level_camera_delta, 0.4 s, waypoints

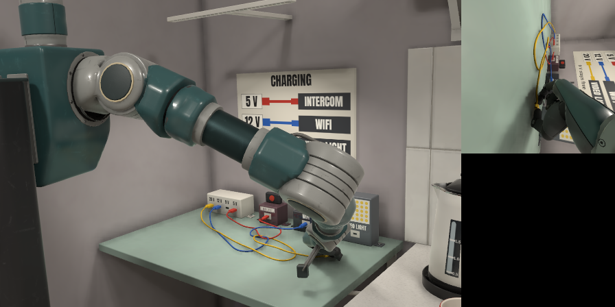R 233 452 1084, 57 66 48, -56 -12 82, 1, tips 17 35 105, 21 58 107, 6 45 64, -10 42 57, -22 42 52. Base. Camera 455, -1 17 99, 100 5 0

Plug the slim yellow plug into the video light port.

R500506497499500500499t503517491i502482489m500500499r500501499l500500499 B500500500
